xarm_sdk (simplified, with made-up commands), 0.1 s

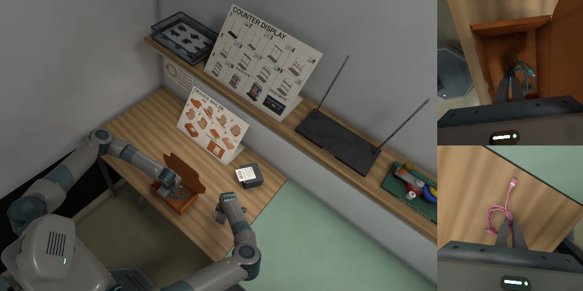R 673 -185 835, 0 0 -100, -95 -31 0, 10. L 600 101 840, 13 0 -99, 99 1 13, 8. Base. Camera 145 -397 2308, 49 30 -82, 64 -76 11
right.set_servo_cartesian([673.3, -185.1, 835.2, 179.9, 0.1, -71.8])
right.set_gripper_position(66)
left.set_servo_cartesian([600.2, 100.8, 840.0, 172.4, 0.0, 90.5])
left.set_gripper_position(54)
base.move(0.0, 0.0, 0.0)

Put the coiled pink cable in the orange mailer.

right.set_servo_cartesian([673.5, -185.2, 837.1, 179.9, 0.1, -71.8])
right.set_gripper_position(58)
left.set_servo_cartesian([600.2, 100.7, 840.1, 172.4, 0.0, 90.3])
left.set_gripper_position(147)
base.move(0.0, 0.1, 0.0)
